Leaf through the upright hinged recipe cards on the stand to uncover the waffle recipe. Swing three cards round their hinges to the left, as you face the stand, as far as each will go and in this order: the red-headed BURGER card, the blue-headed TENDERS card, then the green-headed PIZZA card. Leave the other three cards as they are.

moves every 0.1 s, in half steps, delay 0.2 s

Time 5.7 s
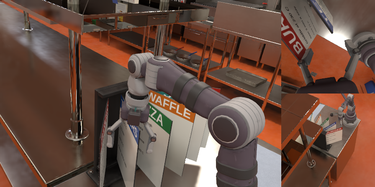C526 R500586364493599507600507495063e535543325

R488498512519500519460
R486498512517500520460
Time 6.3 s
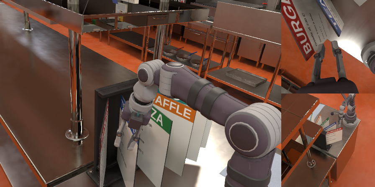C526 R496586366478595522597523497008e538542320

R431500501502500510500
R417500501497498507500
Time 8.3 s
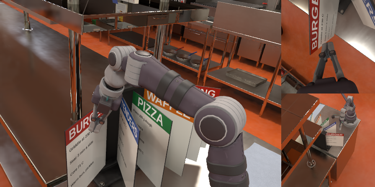C526 R485577371473593526596529499000e533543326

R619494534510504484500
R613512533508504485500
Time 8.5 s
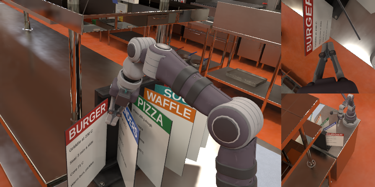C526 R494574373475593529597526499000e536542324

R589532526506502487500
R559546517505502491500
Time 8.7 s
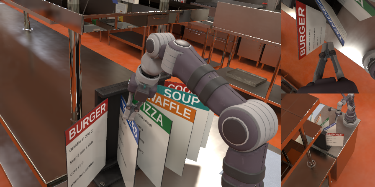C526 R504573376480593532598522498000e539542322

R521558507
R489560496500500500500
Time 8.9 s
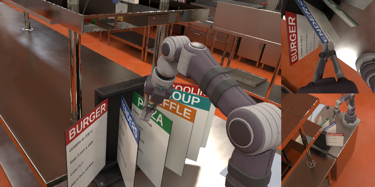C526 R511576379483593533598519498000e540542320

R459548484497498505500
R436528478493498509500
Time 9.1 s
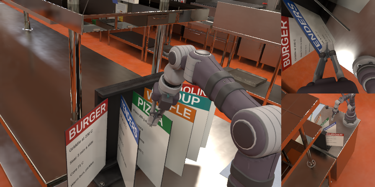C526 R513581379484593534598518498000e540542320

R413512475492498511500
R395504478492498513500
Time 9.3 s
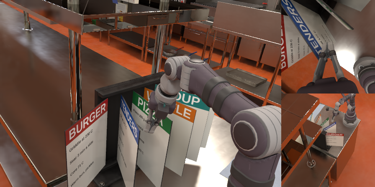C526 R509585378483593533598519498000e539542320

R388500485492498513500
R394500495492498511500
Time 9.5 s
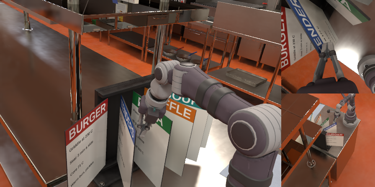C526 R502586376480593531598522498000e538542322

R407498503
R424500508495498505500
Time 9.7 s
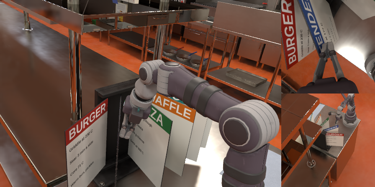C526 R493586375476593529597525498000e535543326

R443500511
R461500508
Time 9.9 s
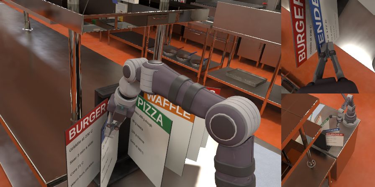C526 R485586375475593527596527498000e530545330

R479500505
R490500502500500502500
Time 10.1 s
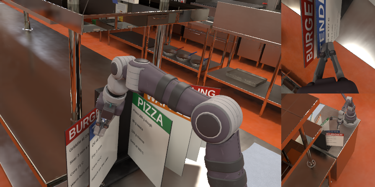C526 R481586376474593526596528498000e527546332

hold
hold
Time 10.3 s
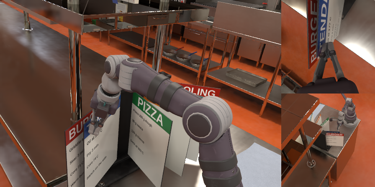C526 R479586376474593526596528498000e526547333

hold
R516490501
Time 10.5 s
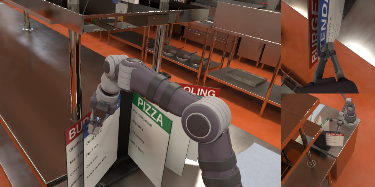C526 R479586376473593526596528498000e527547333

R537478502502500498500
R566464506505500495500
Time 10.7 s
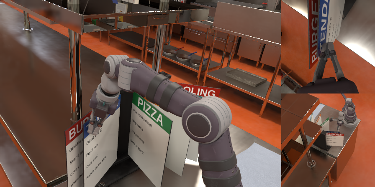C526 R479585376473593526596528498000e527547332

R589456510507502493500
R606454518509502491500
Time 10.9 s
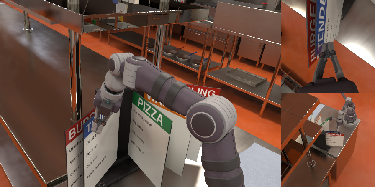C526 R484583377474593527596528498000e530545331

R615456524508504489500
R618464532508504487500
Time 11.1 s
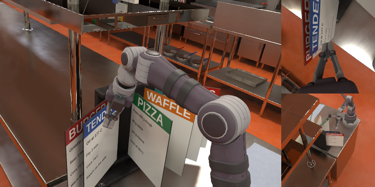C526 R492579378476593529597526499000e533544328

R620470540508504485500
R618478544507504483500
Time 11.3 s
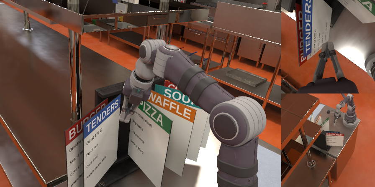C526 R501575380479593532597522498000e536543326

R619486548507504481500
R614502553507504481500
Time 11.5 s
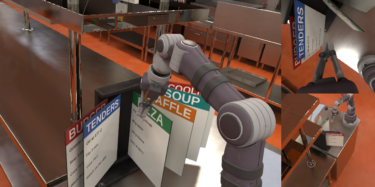C526 R511573384484593534598518498000e538543326

R604516556505502483500
R581534548504502487500
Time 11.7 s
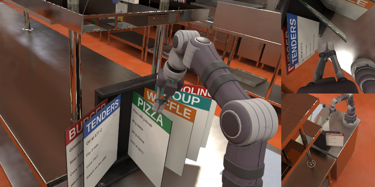C526 R520573388489593536599513497000e539543327

R554548534503502491500
R518558513
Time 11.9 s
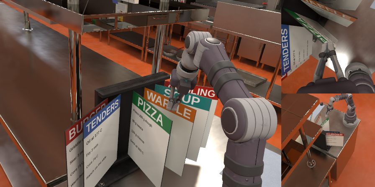C526 R527575392493593537600509497000e539543329

R491560493500500500500
R461546472499498506500
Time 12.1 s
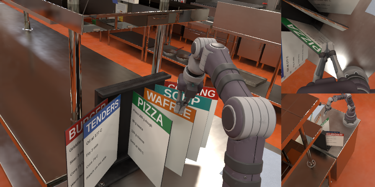C526 R530579394494593537600508496000e540543330

R440528457497498509500
R417512448496498513500
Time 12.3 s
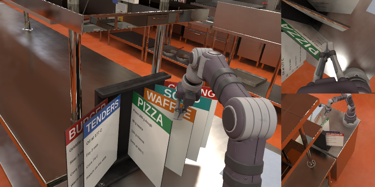C526 R528584393493593537600508496000e540543328

R402504447494498515500
R389502453493496517500
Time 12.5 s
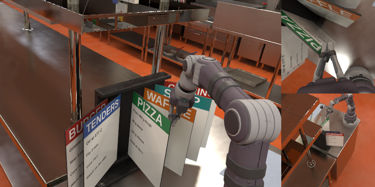C526 R522585388490593536599511497000e539542325

R383500464493496517500
R381500480492496515500
